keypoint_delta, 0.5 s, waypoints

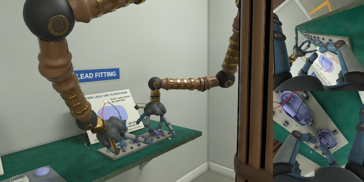R 93 405 1237, -3 100 4, 72 -1 69, 15, tips 0 -17 163, 146 0 157, 0 17 163, -144 0 160. L -71 354 977, 43 54 72, -27 84 -47, 12, tips 0 16 163, 144 0 160, 0 -16 163, -146 0 158. Base. Camera 1302, -1 13 99, 100 4 0

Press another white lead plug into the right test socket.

R560483453528502525516488543t500499500i500500500m500501500r496500497 L500500500502496502499504498t500500500i503500497m500500500r500500500 B500500500
